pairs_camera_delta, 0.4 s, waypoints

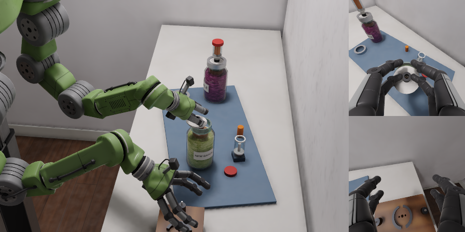R 53 227 1190, 79 60 16, -29 59 -75, 110, tips 18 -63 147, 18 63 147, -18 63 147, -18 -63 147. L 77 -9 1504, 57 22 79, 65 47 -60, 15, tips 18 15 146, 18 -16 146, -18 -16 147, -18 16 147. Base. Camera 1143, 0 -79 -61

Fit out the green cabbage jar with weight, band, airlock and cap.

R: position x=-1 y=+0 z=+0 rotation rx=+0.2 ry=+0.0 rz=+0.0 grip=-1 index index_x=+0 index_y=-1 index_z=+0 middle middle_x=+0 middle_y=+0 middle_z=+0 ring ring_x=+0 ring_y=+0 ring_z=+0 | L: position x=+16 y=-1 z=+17 rotation rx=-0.9 ry=-0.5 rz=+0.8 grip=+1 thumb thumb_x=+0 thumb_y=+1 thumb_z=+0 index index_x=+0 index_y=+0 index_z=+0 middle middle_x=+0 middle_y=+8 middle_z=-2 ring ring_x=+0 ring_y=-8 ring_z=-3 | base forward=+0 left=+0 turn_left=+0.0
